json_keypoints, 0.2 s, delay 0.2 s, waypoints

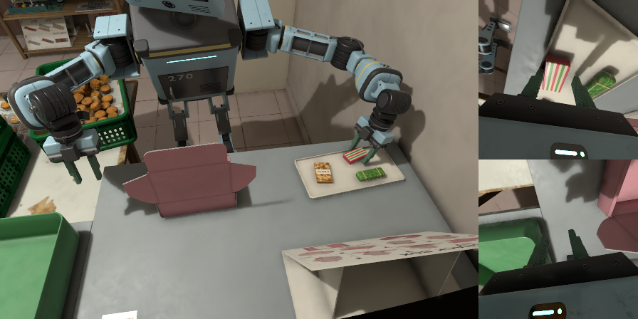R 578 -316 184, 26 1 -96, -3 100 0, 40. L 536 499 26, 7 -26 -96, 97 26 0, 55. Base. Camera 1128 -11 808, -64 11 -76, 20 98 -2
{"right": {"points": [546.7, -317.2, 300.2, 579.3, -345.6, 184.3, 577.3, -285.7, 184.6]}, "left": {"points": [527.3, 530.1, 141.0, 572.1, 508.3, 25.5, 499.2, 488.8, 25.5]}, "base": [0.0, 0.0, 0.000]}

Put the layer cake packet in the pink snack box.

{"right": {"points": [547.2, -315.7, 299.5, 579.6, -344.8, 183.7, 578.0, -284.9, 183.7]}, "left": {"points": [527.1, 529.4, 138.3, 569.5, 507.0, 22.8, 502.0, 489.0, 22.7]}, "base": [0.0, 0.4, 0.000]}
